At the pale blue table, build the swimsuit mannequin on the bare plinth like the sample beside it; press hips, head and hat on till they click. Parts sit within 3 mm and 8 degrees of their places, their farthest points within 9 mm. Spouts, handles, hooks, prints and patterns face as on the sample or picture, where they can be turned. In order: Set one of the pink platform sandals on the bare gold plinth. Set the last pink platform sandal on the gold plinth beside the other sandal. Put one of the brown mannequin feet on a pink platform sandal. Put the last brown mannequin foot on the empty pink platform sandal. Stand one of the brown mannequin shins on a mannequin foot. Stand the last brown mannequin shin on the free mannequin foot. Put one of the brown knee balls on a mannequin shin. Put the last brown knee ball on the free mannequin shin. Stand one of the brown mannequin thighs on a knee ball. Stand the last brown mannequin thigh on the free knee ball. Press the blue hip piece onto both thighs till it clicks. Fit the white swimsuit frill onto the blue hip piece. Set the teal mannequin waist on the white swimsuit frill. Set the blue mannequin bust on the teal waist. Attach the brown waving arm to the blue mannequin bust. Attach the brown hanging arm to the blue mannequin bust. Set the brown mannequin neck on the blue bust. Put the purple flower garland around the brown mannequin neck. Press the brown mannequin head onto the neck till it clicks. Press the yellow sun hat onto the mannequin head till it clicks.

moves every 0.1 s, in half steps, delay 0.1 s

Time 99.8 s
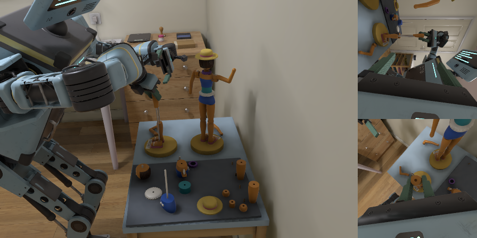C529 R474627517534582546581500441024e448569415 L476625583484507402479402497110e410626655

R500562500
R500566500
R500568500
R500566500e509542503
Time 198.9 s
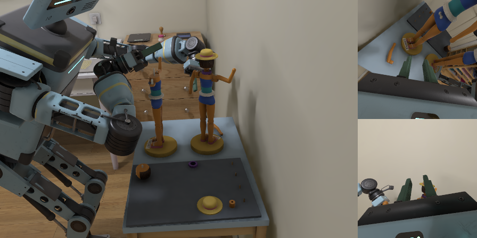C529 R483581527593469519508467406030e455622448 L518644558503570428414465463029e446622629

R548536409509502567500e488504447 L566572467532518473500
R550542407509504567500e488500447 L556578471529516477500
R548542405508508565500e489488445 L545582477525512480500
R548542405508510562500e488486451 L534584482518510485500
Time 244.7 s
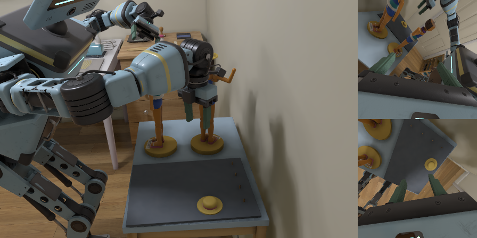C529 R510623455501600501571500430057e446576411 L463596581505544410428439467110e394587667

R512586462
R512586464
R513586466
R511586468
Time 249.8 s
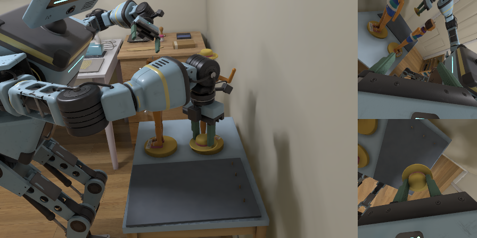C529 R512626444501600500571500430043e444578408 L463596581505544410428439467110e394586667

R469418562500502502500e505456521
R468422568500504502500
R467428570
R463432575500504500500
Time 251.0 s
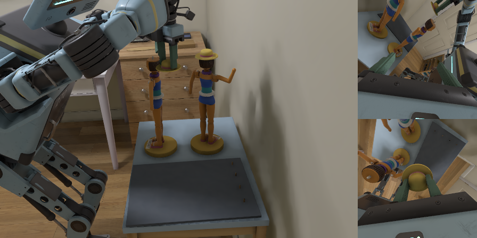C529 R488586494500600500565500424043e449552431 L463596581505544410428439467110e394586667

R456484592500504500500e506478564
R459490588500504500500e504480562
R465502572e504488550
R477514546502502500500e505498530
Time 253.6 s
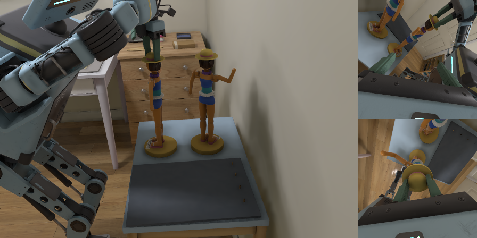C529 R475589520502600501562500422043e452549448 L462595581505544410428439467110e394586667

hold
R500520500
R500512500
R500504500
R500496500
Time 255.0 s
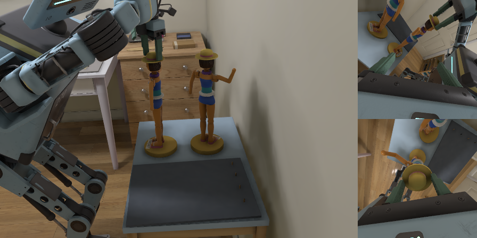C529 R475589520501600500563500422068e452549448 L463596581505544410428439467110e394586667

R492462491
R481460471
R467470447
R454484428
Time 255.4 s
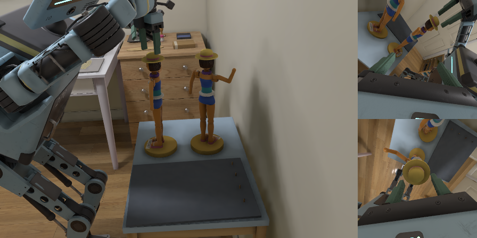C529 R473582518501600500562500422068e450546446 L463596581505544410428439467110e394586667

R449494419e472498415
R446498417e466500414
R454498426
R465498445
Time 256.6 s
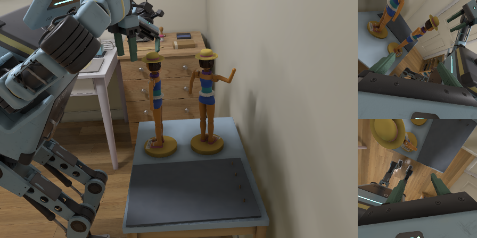C529 R458579492501600501563500422064e440547420 L463596581505544410428439467110e394586667

R528516522535460490500
R534524537540454485496e507556467
R537528541542450481500e507562468
R535536541543450477496e507574468
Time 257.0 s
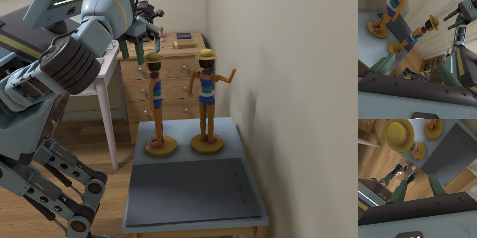C529 R463583494504597524581511443056e441557412 L463596581505544410428439467110e394586667

R535546539540454473500e505582469
R530562534536462474496e499584470
R524572526529470477500e494578473 Le498502500
R515566516518480485496e493556481
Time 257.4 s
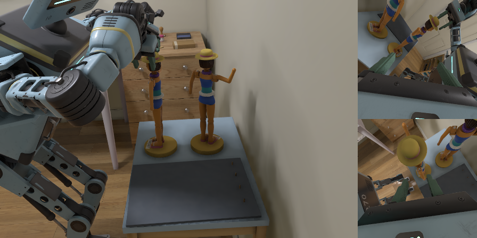C529 R470593503508584553597506476048e442574406 L463596581505544410428439467110e394586667

R505548507507492493500e494534487
R501526504502498498496
R500508500
R500502500500500500496
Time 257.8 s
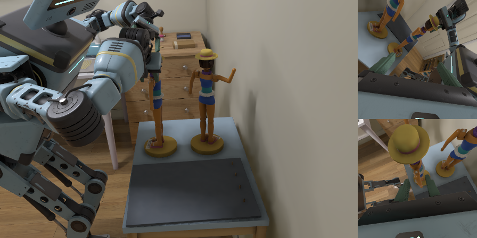C529 R472604505508579561599501486040e441582403 L463595581505544410428439467110e394586667

hold
R500500500
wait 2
R501508506500502500500
R502518514500502500497
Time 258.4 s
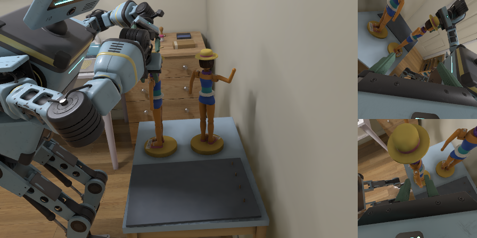C529 R472604505509579561599500485036e441583403 L463596581505544410428439467110e394586667

R501522516500502500500
R502520514
R502516512
R501510508
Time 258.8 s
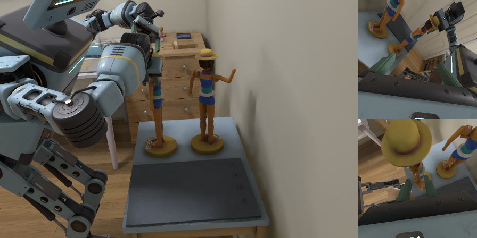C529 R472608508509579560599500484033e442584405 L463596581505544410428439467110e394586667

R501506504
hold
hold
hold
R500500500500500498481
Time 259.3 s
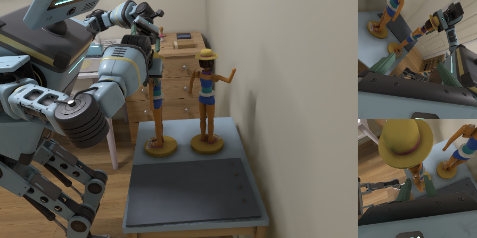C529 R473610509509579560599500484033e443585405 L463596581505544410428439467110e394586667

hold
hold
hold
hold
R504500499500498500500
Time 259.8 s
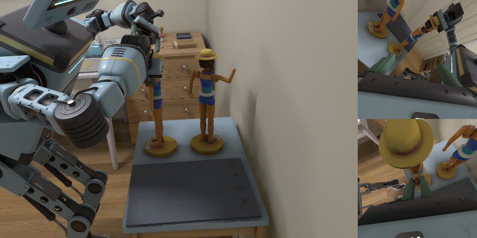C529 R473610509510579560599500484015e443585405 L463596581505544410428439467110e394586667

R504500499500496500500
R504500499500494500500
hold
hold
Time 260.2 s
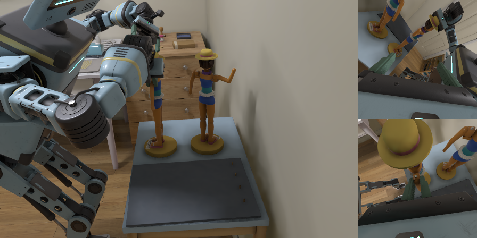C529 R473610509508579561599500487015e443585406 L463596581505544410428439467110e394586667

hold
hold
R500500500498500500534
hold
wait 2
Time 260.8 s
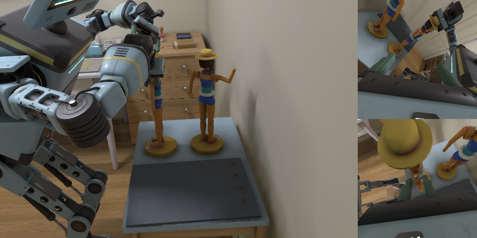C529 R473610509508580560599500487037e444585406 L463596581505544410428439467110e394586667

hold
hold
R499494496
R498482486
R495474479
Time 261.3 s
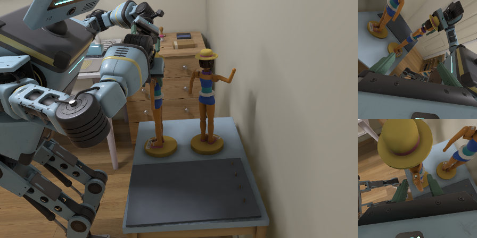C529 R473609509508580560599500488049e444585406 L463596581505544410428439467110e394586667

R490470473
R479470467
R463470459
R453472457e457486458
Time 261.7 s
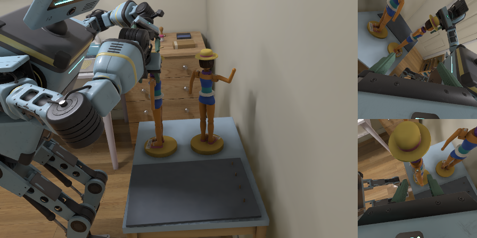C529 R471603503508580560599500487049e440583402 L463596581505544410428439467110e394586667

R449474458e453486457
R456478463
R467482471
R481490483500498502500
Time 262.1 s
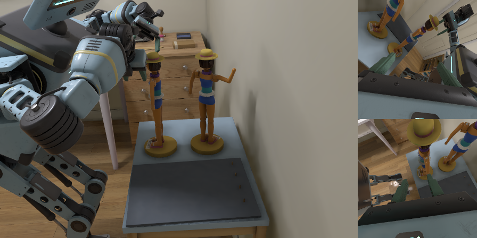C529 R461597494508579560599499487049e431580393 L463595581505544410428439467110e394587667

R493496493
hold
hold
hold
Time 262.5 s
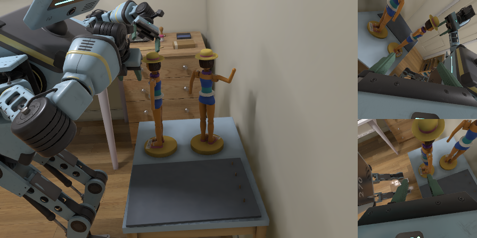C529 R458596491507579560599500488049e428580392 L463596581505544410428439467110e394587667

hold
hold
hold
hold
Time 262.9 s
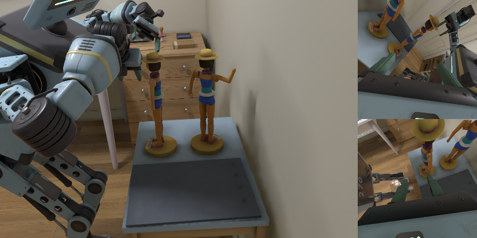C529 R458596492507579560599500488049e428580392 L463596581505544410428439467110e394587667

hold
hold
hold
hold
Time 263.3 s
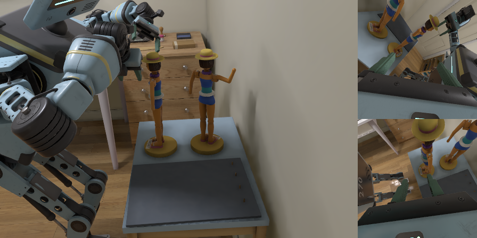C529 R458596492507579560599500488049e428580392 L463596581505544410428439467110e394587667

done
